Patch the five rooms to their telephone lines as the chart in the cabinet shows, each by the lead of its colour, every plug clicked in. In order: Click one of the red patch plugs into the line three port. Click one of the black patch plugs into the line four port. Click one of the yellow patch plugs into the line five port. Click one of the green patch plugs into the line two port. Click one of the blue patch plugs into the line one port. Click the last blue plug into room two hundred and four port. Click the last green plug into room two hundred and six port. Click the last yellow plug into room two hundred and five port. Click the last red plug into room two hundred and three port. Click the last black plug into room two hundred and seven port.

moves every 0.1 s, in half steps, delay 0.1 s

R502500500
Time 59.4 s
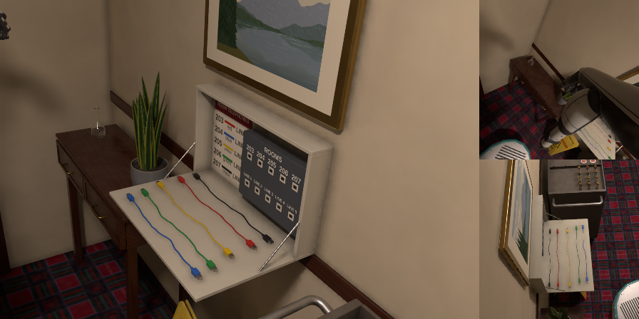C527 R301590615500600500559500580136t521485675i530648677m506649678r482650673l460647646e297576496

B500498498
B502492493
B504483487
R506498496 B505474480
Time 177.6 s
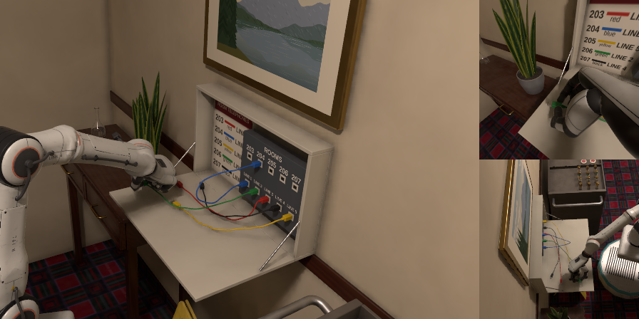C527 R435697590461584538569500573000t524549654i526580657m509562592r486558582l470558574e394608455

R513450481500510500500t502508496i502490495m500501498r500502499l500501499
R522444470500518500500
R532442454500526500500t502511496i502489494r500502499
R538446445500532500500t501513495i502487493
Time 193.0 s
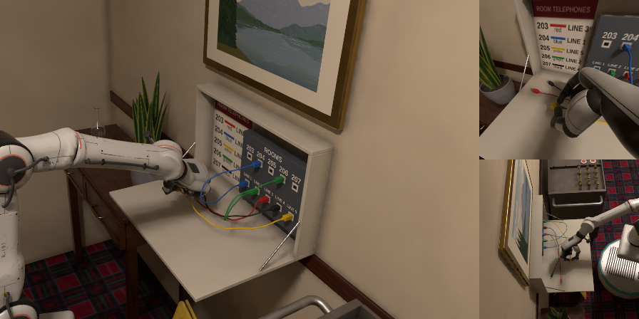C527 R465685569469584545583500556001t525549655i526579657m509563589r486559580l469559572e391606445

R493440463500534500500t502518491i503483490
R495440463498532500500t502520490i504481489
R495440463498534498500
R497440464498534498500
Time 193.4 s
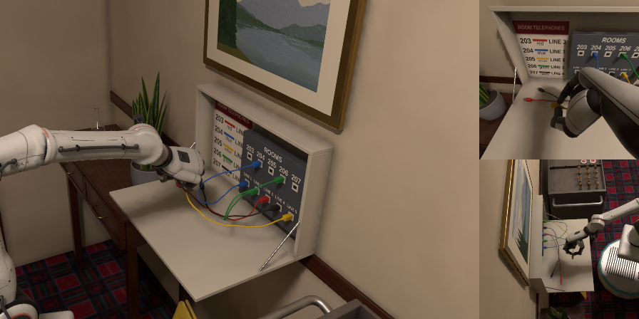C527 R465672561481583552594500534001t524549655i526579657m509564589r485561579l469560572e381606434

R499440464498534500500
R503444466498536500500
R518458471498536498500
R536472475498536498500
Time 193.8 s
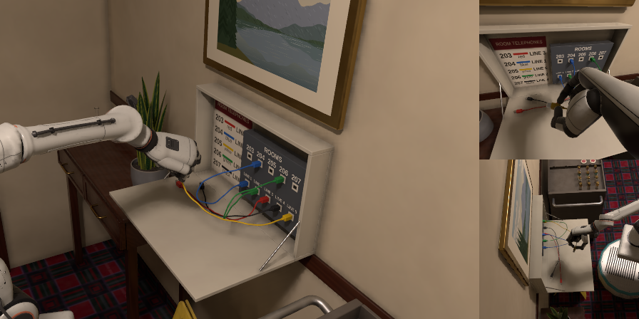C527 R465660554496583555600499508001t524549655i526579657m509564589r485561579l469560572e377607426

R552486478498536500500
R561494483500536500500
R565500483500536500500
R565500483498536498500
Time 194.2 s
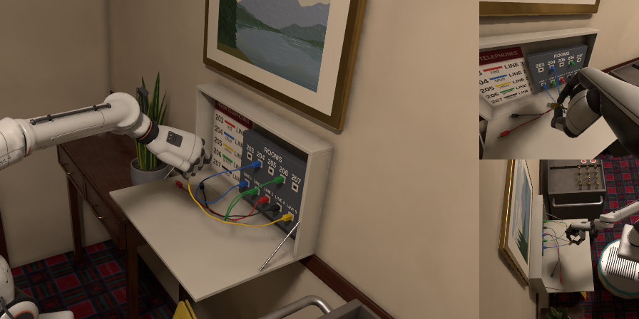C527 R476656549512583555598499481001t524549655i526579657m509564589r485561579l469560572e379606430

R567498483498536498500
R567498483500536498500
R567500483500536498500
R565500485498536498500
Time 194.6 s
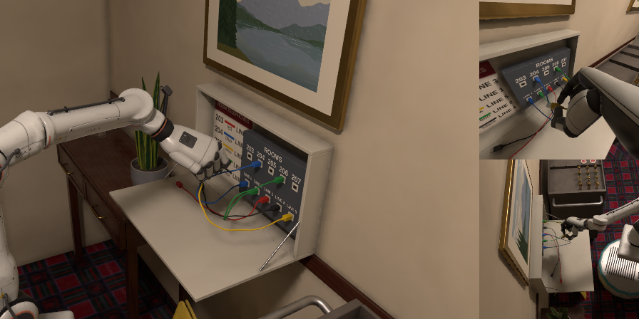C527 R492655545526583550590499455001t524549655i526579657m509564589r485561579l469560572e385606439

R565500485498538498500
R565500485500538498500
R565500487500536498500
R565502491500534500500
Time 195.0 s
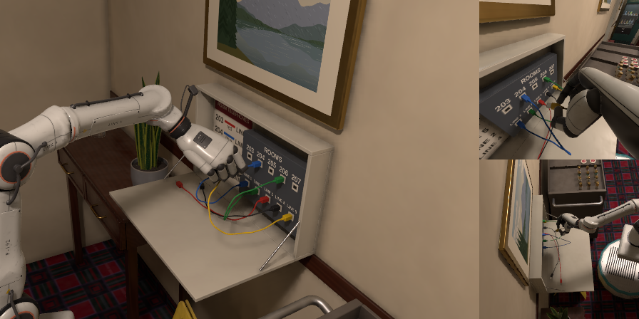C527 R508655541540582540572498430001t524549655i526579657m509564589r485561579l469560572e396608454

R558508502500528500500
R551512514498524498500
R540514523498518498500
R530514526500512498500
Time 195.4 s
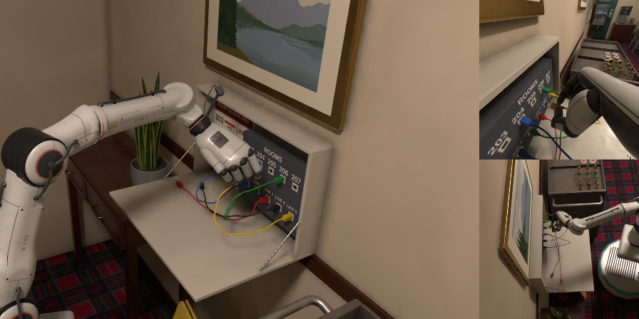C527 R520656542547583531557498418001t524549655i526579657m509564589r485561579l469560572e404612465

R523508518
R515502509500502498500
R508498503
Rt503517492i503484490r500501499
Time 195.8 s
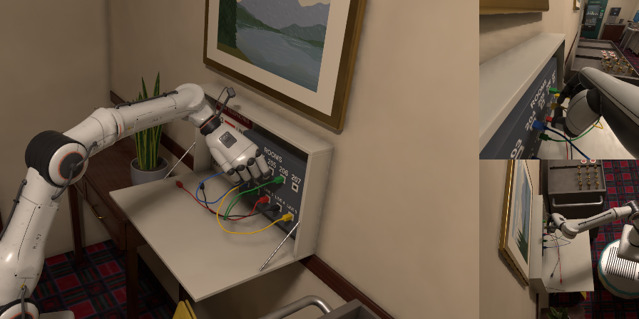C527 R526659546549583528552498415001t524549655i526579657m509564589r485561579l469560572e410616472

Rt503512494i503488493m500501498r500501498l500500499
Rt502510496i502490495m500500499
Rr500500499
hold
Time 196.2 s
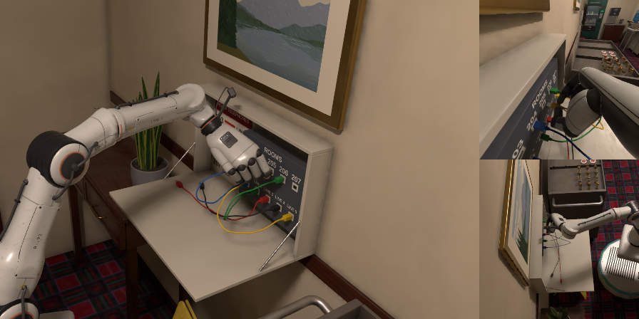C527 R526659546549582528552497415001t524549655i526579657m509564588r486561578l468560571e411616473

R498496498502500500500
R500494502506500502500
R504492504510500505500
R506496504508500505500
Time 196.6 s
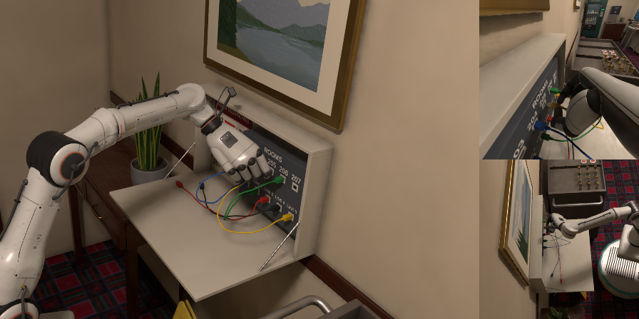C527 R526658547548582530552500415001t524549655i526579657m509564588r486561578l468560571e411617473

R506498502t502512495i502488494m500500501r500500501l501500501
R506498502t502513494i502488493
R508496503
R508496503t501511495i502489494
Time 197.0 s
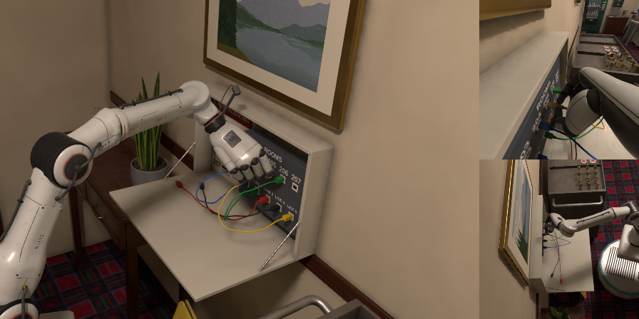C527 R528658548547582532552503415001t524549655i526579657m509564588r486561579l468560572e412617474

R508498505t502512495
R506500502t502514494i503487493
R504498500t503516493i503485491
Rt503517492i503483490
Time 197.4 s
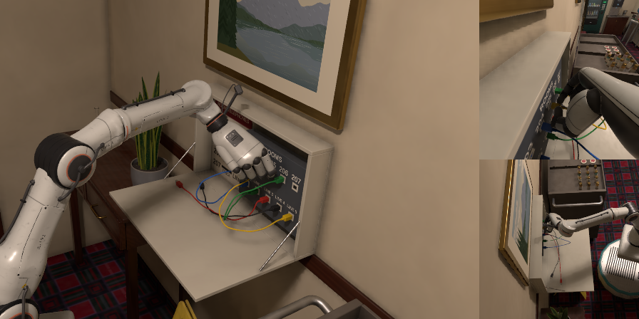C527 R529658549547582532552503415001t523550655i526579658m509564589r486561579l469560572e414619475

Rt504519491i504481489
Rt504520490i504480488
hold
R504500500
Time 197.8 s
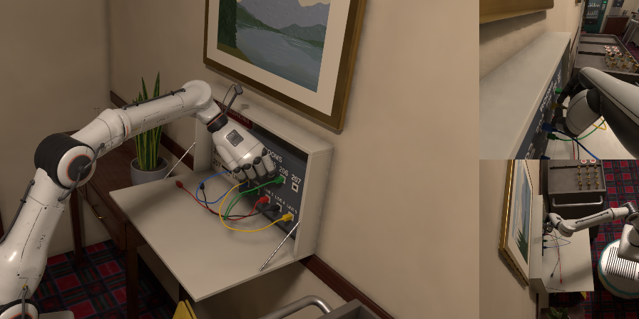C527 R529658549547582532552503415001t523550655i526579658m509564589r486561579l469560572e414619475

R508500505
R511502509
R513502511
R515502511
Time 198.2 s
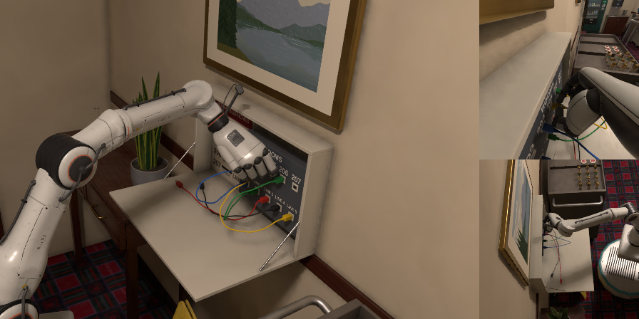C527 R530658550547582532552503415000t521550654i527580658m509564589r486561579l469560572e414619476

hold
hold
hold
hold
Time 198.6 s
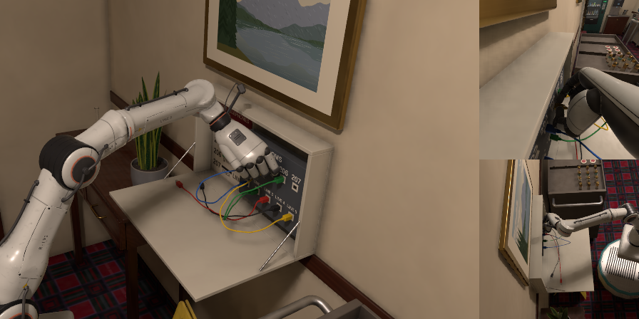C527 R531658551547582532552504415000t520551654i527580658m509564589r486561579l469560572e415620477

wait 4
R502502500
R500502500t504514493i502485491
R498502500t501505498i500495497
Rt499499500i499500500
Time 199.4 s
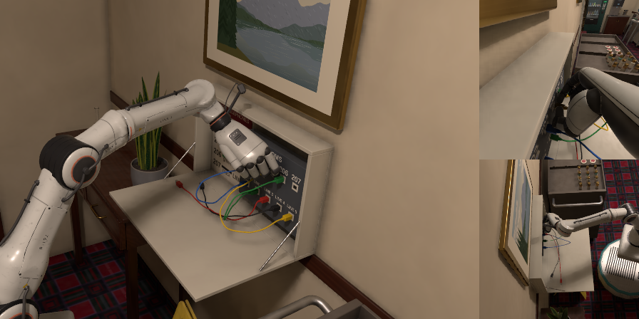C527 R531658551547582532552504415000t522551654i528580658m509564589r486561579l469560572e415620477

R500500500t499498500i499502500
Rt500497500i500502500
Rt500496500i500503500
Rt500493501i499507500m500499503r500499502l500499502
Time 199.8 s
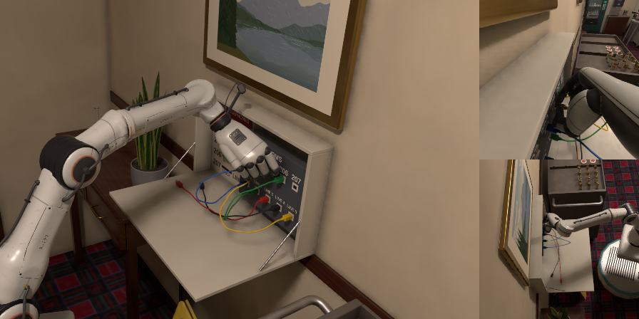C527 R531658551547582532552503415002t521549654i528581658m509564589r486561579l469560572e415620477

Rt501493501i498506499m500499508l501497506
Rt503494501m500499508r500497508l500498504
Ri498504500m500500509r500498505l501498507
Rt502500500i498503500m500500508r500496506l500500505
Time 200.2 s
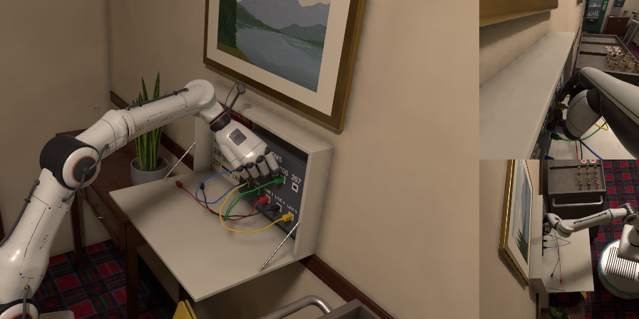C527 R531658551547582532553503415010t523543655i526586656m509563596r486559583l469557576e415620477

R495498492500500502500t500503500m500499507r500497505
R491498489500498502500t500505500l501500502
R485498485500496502500r500500503l501500502
R483498485500496504500m499500501r500501502
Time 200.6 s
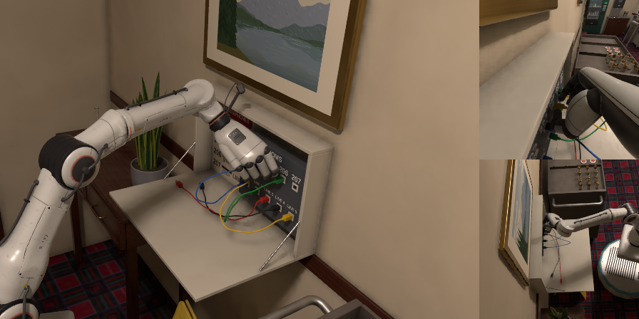C527 R530658550546583532554503416009t524545655i525588656m509562604r486555591l469557582e414619475

R485500487i499499501r500501502l500499502
R487504489500498502500i500498500r500501502
R489506491m500500501r500501502
R492504493l501499501
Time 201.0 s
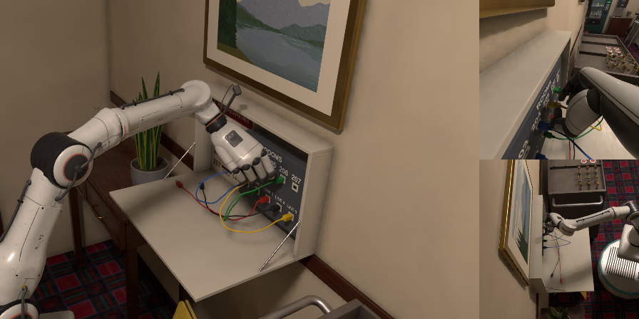C527 R527659548544584533555504417007t524546655i525588657m509562605r486556593l469556584e412617473

hold
hold
hold
R498498496t500502500i500497500
Rt500504500i501495500
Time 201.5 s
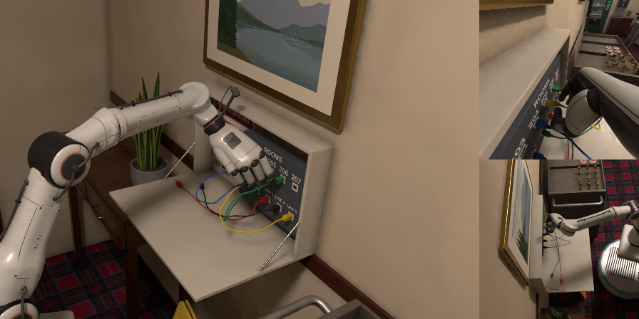C527 R526660548544584533555504417007t524547655i525588657m509561605r486557594l470555585e411616472

Rt500504500i501495500
Rt500504500i501495500
Rt500503500i500495500
Rt500503500i500495500
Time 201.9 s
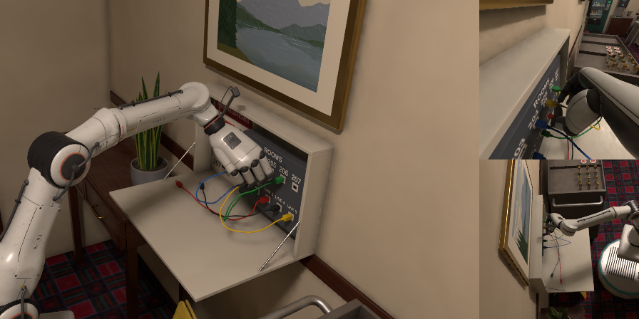C527 R526660547544584533555504417000t524551655i526583657m509562605r486557594l470555585e411616472

Rt500503500i500495500
Rt500504500i501494500
Rt501506497i502493496m500500498r500501498l500500498
Rt502513492i503487491m500500495r500500496l501500496
Rt503519488i504481486r500500496
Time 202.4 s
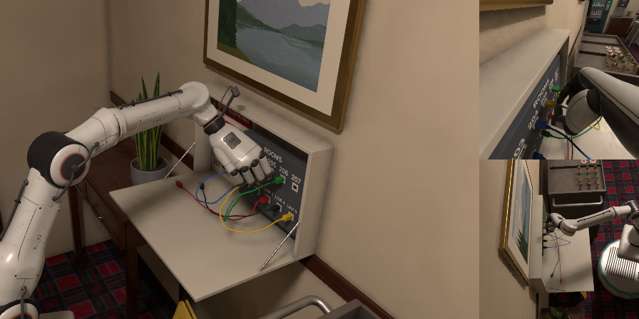C527 R526660547544584533555504417000t525553656i526579658m509562604r486557593l470555584e411616472

R502498502i503481487m500500495r500500496l501501496
R506498506t503520489i504480487m500500495r500500496l501501496
R509498509r500500496
R513498509m500500496r499501496l500501497
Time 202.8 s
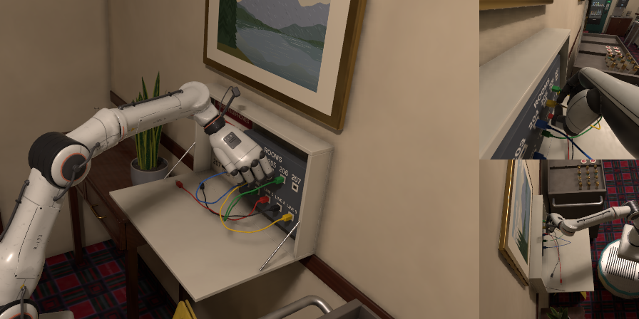C527 R527659548544584533555504417000t524553655i526580658m509562597r487557587l471556578e412617473

R515500509m500500496r499501496l500501497
R515500509
Rt504520490m500500496r500501496l500501497
hold
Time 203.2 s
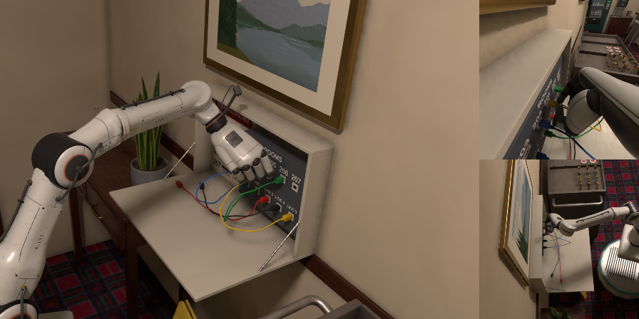C527 R528659549544584533555504416000t522553655i526580658m509562593r486557583l470557575e413618474

R512502505m500501497l500501498
Rm500502498r500502498l500501498
hold
R506502500
R502502498t504515493i503484491r499501499
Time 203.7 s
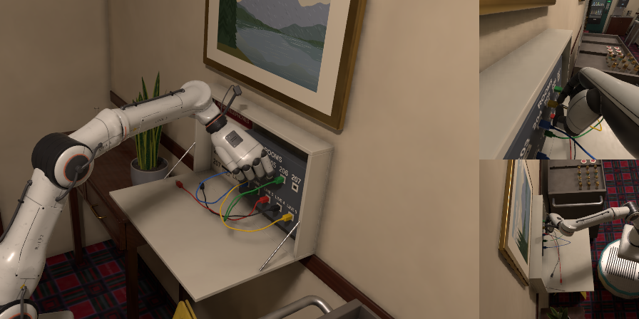C527 R528659549544583533555504417000t522553655i526580658m509564589r486560580l469559572e413618474

R500502498t501505498i501494498r499500500
Rt500499500i500501500r500499500
R502502498i500502500l500500501
Rt500498500i500503500
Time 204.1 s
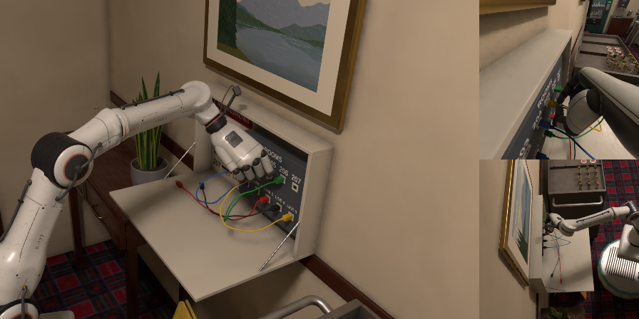C527 R528659549544584533555504417000t522552655i526581658m509564589r486559580l469559572e413618474

Rt500497500i500503500
Rt500494500i499506500m500499503r500500502l501499502
Rt501496500i499504499m500499508r500499505l500499502
Rt502498500m500497511l502496505
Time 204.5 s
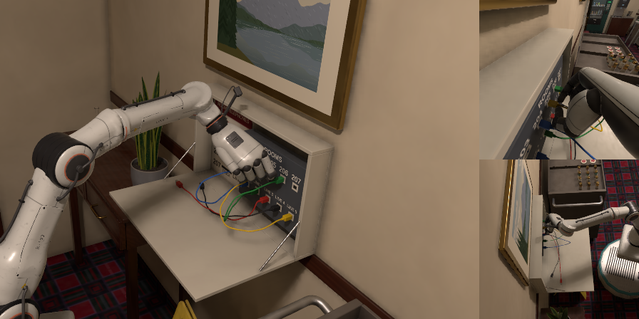C527 R528660549544584533555504417006t522547655i525586657m509563592r486559582l469558574e413618474

Ri500501499m500499510r500499509l501498508
R496496496t502500500m500500503r500499507l501500505
R493490491i500499500m500500503r500499506l500500504
R485480487t501497500i500502500m500500503r500500503l500500502
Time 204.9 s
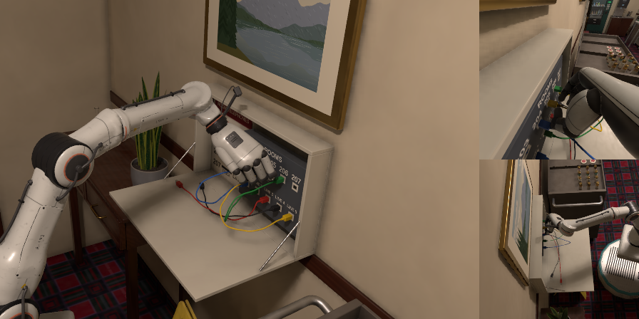C527 R528659549544584533555504417006t524547655i525587657m509561601r486557590l469557581e413618473

R474470478t500492500i499507500m500500503r500500503l500500502
R462464473t499489501i499510499m500501503l501500502
R454462470l501500502
R448468476500494500500t500495500
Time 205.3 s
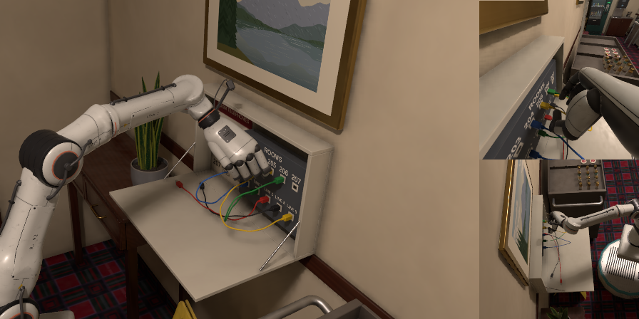C527 R521653544544584533555504417019t524538655i524595656m509561604r486557593l470556583e408614469

R444480496500484500500l500499501
R442492518500478500500
R445504536500472500500
R446508546500466500500
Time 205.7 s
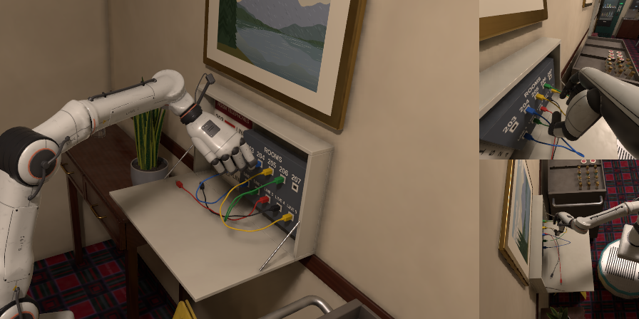C527 R509650546540583538566503425023t524535655i524597656m509562605r486557594l470555585e400610460

R448510548500464500500
R446510548500464500500
R446510548500462500500
R448508550502462500500
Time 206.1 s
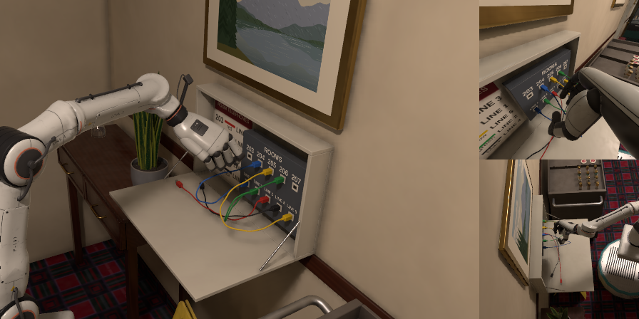C527 R497653558529584547583502445023t524535655i524597656m509562605r486557594l470555585e395608455

R448510550502464500500
R448512550502464500500
R452518549502464500500
R456524547502462500500
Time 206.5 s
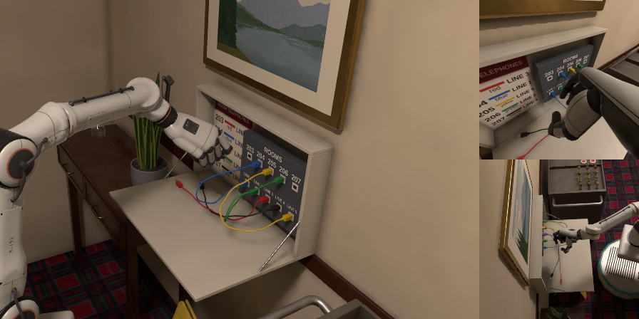C527 R485656570515583553595502469023t524535655i524597656m509562605r486557594l470555585e392607452

R460534545500462500500
R467542542502464500500
R469548542502464500500
R469548542502464498500
